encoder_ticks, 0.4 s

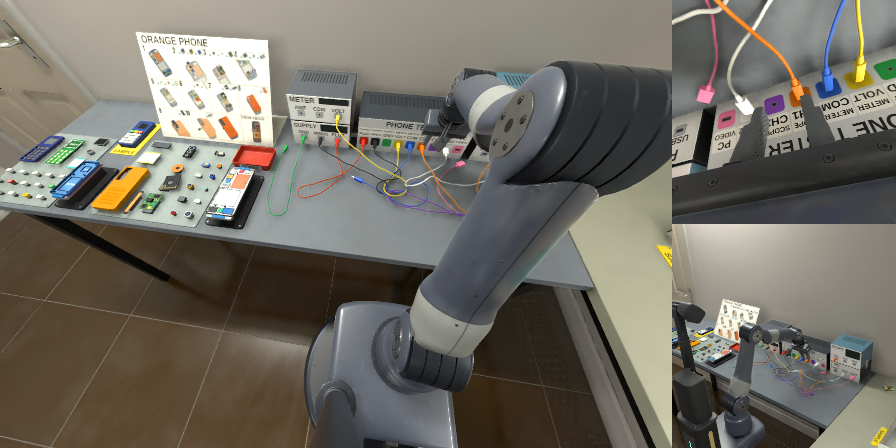R joints 6 28 77 2 48 -4, 619 -56 915, 44 -3 -90, 6 100 0, 36. Torso joints 343. Base. Camera 10 163 1355, 53 7 -84, 13 -99 0
2120,2370,2924,2067,2598,2008,36,343,0,0,2048

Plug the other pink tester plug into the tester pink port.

2189,2296,3012,1992,2529,2152,36,343,0,0,2048
